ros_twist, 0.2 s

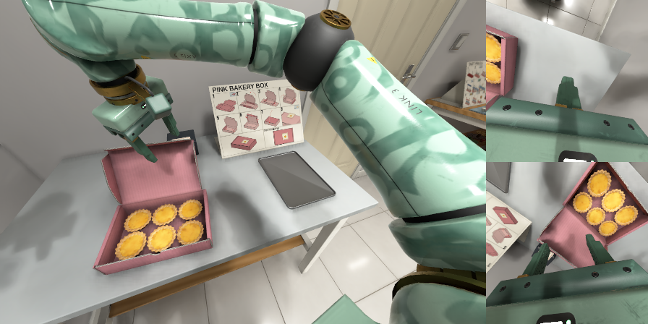R 537 -23 255, 24 -15 -96, -59 76 -27, 70. L 499 328 123, 0 -1 -100, 9 100 -1, 0. Base. Head -28 40. Camera 189 -40 453, 68 -36 -64, -47 -88 0

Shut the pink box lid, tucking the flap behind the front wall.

right_twist: {linear: {x: 0.155, y: -0.010, z: -0.024}, angular: {x: -0.22, y: -0.03, z: 1.26}}
right_gripper: {position: 0.070}
left_twist: {linear: {x: 0.000, y: 0.000, z: 0.000}, angular: {x: 0.00, y: 0.00, z: 0.00}}
left_gripper: {position: 0.000}
cmd_vel: {linear: {x: 0.000, y: 0.000}, angular: {z: 0.00}}
head: {pan: 0.00, tilt: 0.00}
